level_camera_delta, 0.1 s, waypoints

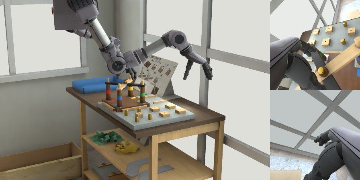R 300 481 1973, 0 100 0, 99 0 15, 96, tips 15 -12 123, 26 105 124, 5 106 125, -16 106 122, -40 102 103. L -63 657 2675, -1 100 0, -93 0 36, 96, tips 15 11 123, 26 -106 124, 5 -103 125, -11 -40 66, -27 -38 59. Base. Camera 1716, 0 27 96, 100 0 0

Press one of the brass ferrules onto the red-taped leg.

R500500500 L500500500500500499500t500501499i500500500m500497500r500500500l500500500 B500500500
